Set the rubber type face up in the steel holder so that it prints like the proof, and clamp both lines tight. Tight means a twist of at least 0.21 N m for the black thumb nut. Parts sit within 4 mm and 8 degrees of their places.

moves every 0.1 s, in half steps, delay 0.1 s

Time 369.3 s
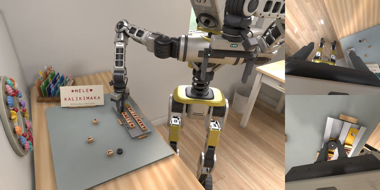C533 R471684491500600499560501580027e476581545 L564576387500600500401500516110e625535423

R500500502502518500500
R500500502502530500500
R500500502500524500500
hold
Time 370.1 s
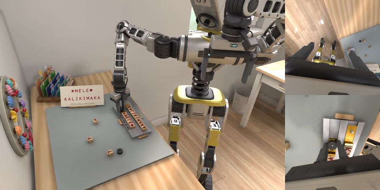C533 R471684491500600500571500571028e477582546 L564576387500600500401500516110e625535423

R502500500500540500500
R500500502500532500500
R500500502
hold
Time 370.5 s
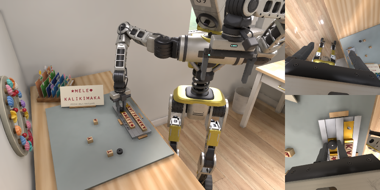C533 R471684491500600500584501555028e478584548 L564576387500600500401500516110e625535423

hold
R500500502500524500500
R500500502500546500500
R500500500500546500500
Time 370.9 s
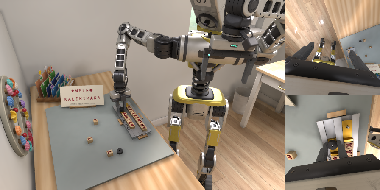C533 R471684491499600500590501544028e479585548 L564576387500600500401500516110e625535423

R502500500500534498500
R500500500500518500500
R500500500500506500500
hold
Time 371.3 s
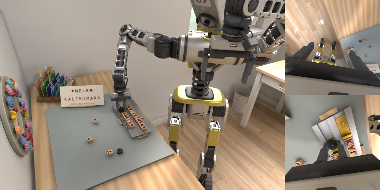C533 R471684491500600500597500524026e481587550 L564576387500600500401500516110e625535423

hold
R500500500500500500510
R500500500500500500508
hold
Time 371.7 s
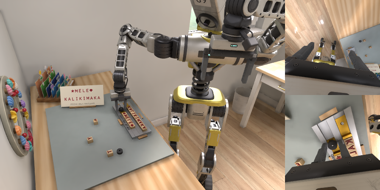C533 R471684491500600500597500524036e481588550 L564576387500600500401500516110e625535423

hold
R500500500500482500500e498498498
R500500500500450500500
R500500500500424500500
